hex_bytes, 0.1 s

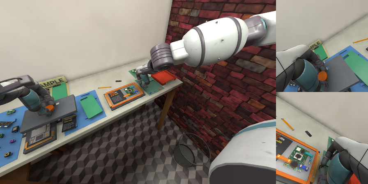R 26 392 460, 0 100 0, -42 0 91, 0, tips 24 43 133, 27 70 136, 9 56 79. L -360 310 225, 1 100 3, 53 2 -85, 28, tips 21 -35 154, 34 -83 155, 9 -83 154. Base. Camera 428, 0 70 71, 100 0 0

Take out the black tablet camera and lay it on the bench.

7A77E685E800800800FFF800800800800800800800800800800800800800800800E63800800800800800800800800800800800800
